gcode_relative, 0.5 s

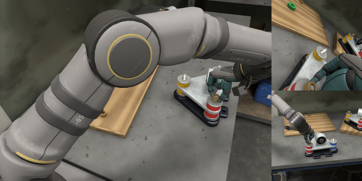R 481 -252 99, 0 0 -100, 61 79 0, 6, tips 12 26 105, 15 52 105, 5 38 59. Base. Camera 12 -246 516, 66 34 -67, 41 -91 -6

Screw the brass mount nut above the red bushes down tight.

G91 G1 X0.0 Y0.0 Z0.0 A0.0 B0.0 C0.0 S13.6
M100 (thumb) -5.9 -18.1 3.7
M100 (index) 0.0 17.1 4.3
